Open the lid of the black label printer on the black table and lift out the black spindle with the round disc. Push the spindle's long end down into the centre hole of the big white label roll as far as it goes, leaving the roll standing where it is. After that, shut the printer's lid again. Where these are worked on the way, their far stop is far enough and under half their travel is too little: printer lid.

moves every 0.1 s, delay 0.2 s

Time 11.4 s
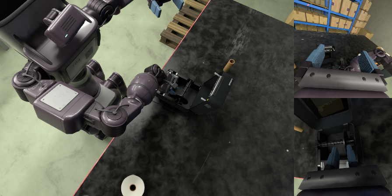C568 R540753361565572474453510413024e472687303 L525650402549507413414488450094e506697513

R503505498
R501502499500501501500
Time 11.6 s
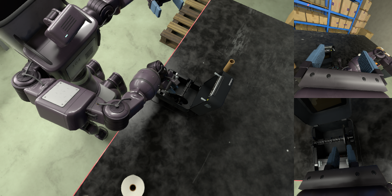C568 R540755363557576468450502413024e474686308 L525650403549507413414488450094e506697513

hold
hold
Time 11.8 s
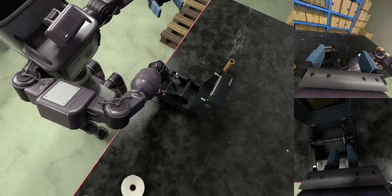C568 R540756362556576467449500414024e474687309 L525650402549507413414488450094e506697513

R503505497500500500493
R506511493500500500492
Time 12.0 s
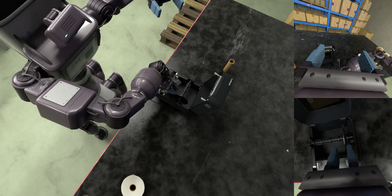C568 R540756362555577467449500414024e474687309 L525650403549507413414488450094e506697513

R507514491
R507513492
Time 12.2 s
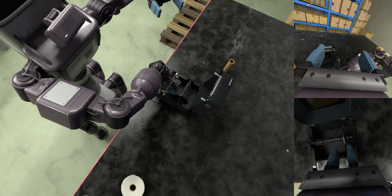C568 R541756362555577467449500414024e474687309 L525650402549507413414488450094e506697513

R507511494
R507511495
